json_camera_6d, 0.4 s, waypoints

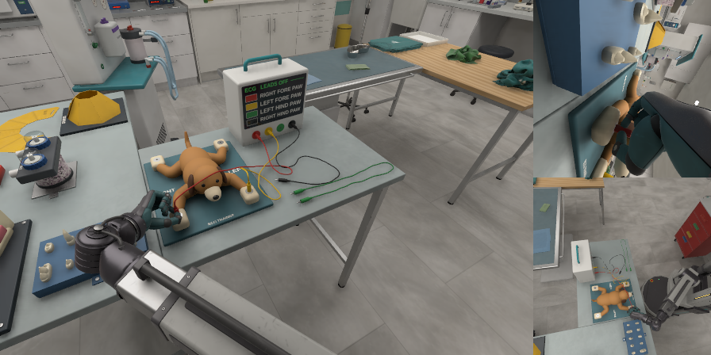R -229 90 693, 75 3 66, -54 -54 64, 0, tips 17 37 105, 19 56 103, 7 32 69, -8 29 63, -17 31 56. Base. Camera 1438, 0 -74 -67
{"arm": {"position": [-0.229, 0.090, 0.693], "rotation": [-0.375, 0.842, 0.388, -0.544, -0.538, 0.644], "gripper": 0.000, "thumb": [0.017, 0.037, 0.105], "index": [0.019, 0.056, 0.103], "middle": [0.007, 0.032, 0.069], "ring": [-0.008, 0.029, 0.063], "little": [-0.017, 0.031, 0.056]}, "base": [0.000, 0.000, 0.000]}

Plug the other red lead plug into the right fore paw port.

{"arm": {"position": [-0.228, 0.094, 0.698], "rotation": [-0.374, 0.847, 0.379, -0.544, -0.531, 0.650], "gripper": 0.001, "thumb": [0.021, 0.062, 0.085], "index": [0.024, 0.035, 0.084], "middle": [0.007, 0.033, 0.070], "ring": [-0.008, 0.029, 0.063], "little": [-0.016, 0.031, 0.056]}, "base": [0.000, 0.000, -0.001]}
